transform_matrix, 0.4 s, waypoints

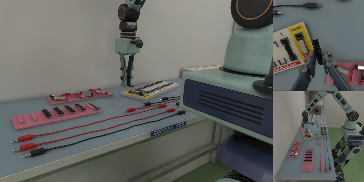R 545 0 77, 0 1 -100, -25 97 1, 16. Base. Camera -188 500 284, 77 -58 -27, -60 -80 4
matrix: -0.969 -0.248 0.000 0.545 -0.248 0.969 0.007 0.000 -0.002 0.006 -1.000 0.077; gripper: 0.016
base: 0.000 0.000 0.000

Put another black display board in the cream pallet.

matrix: -0.953 -0.303 0.000 0.558 -0.303 0.953 0.005 -0.091 -0.001 0.005 -1.000 0.072; gripper: 0.012
